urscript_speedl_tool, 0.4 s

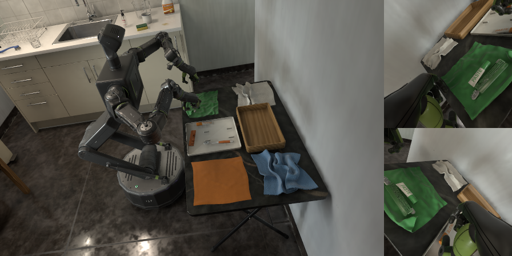R -133 931 1201, 0 100 0, 94 0 33, 15, tips 17 26 107, 17 68 108, 7 43 74, -10 40 66, -21 39 60. L -143 943 1488, 0 100 0, -97 0 26, 26, tips 17 -19 111, 17 -77 115, 6 -43 80, -10 -40 66, -21 -39 60. Base. Camera 1029, -10 66 74, 99 15 0

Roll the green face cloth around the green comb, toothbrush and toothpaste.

speedl(in_tool([0.000, 0.000, 0.000, 0.00, 0.00, 0.00]), a=5) # right
rq_move(215) # right
set_thumb([0.000, 0.000, 0.000]) # right
set_index([0.000, 0.000, 0.000]) # right
set_middle([0.000, 0.000, 0.000]) # right
set_ring([0.000, 0.000, 0.000]) # right
set_little([0.000, 0.000, 0.000]) # right
speedl(in_tool([0.000, 0.000, 0.000, 0.00, 0.00, 0.00]), a=5) # left
rq_move(0) # left
set_thumb([-0.005, 0.055, 0.008]) # left
set_index([0.015, -0.040, 0.006]) # left
set_middle([0.002, -0.149, 0.076]) # left
set_ring([0.000, 0.000, 0.000]) # left
set_little([0.000, 0.000, 0.000]) # left
set_base([0.000, 0.000, 0.000])
